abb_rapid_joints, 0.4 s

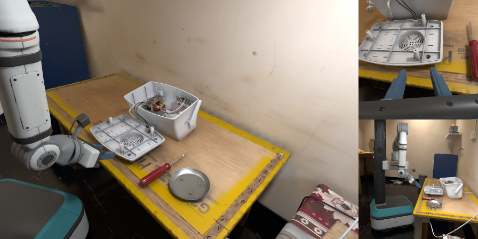R joints 98 65 125 102 54 -6, 185 -385 88, 78 -17 -61, -27 -96 -8, 43. Torso joints 368. Base. Camera -262 -711 528, 83 18 -52, 23 -97 4
MoveAbsJ [97.9,64.8,125.2,101.5,54.0,-6.2], vmax, fine, tool0;
g_MoveTo 42.7;
Set_torso [368.2];
Set_base [0.0,0.0,0.0];

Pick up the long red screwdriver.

MoveAbsJ [108.8,82.2,104.9,100.3,77.6,-4.8], vmax, fine, tool0;
Set_base [0.2,0.0,0.0];
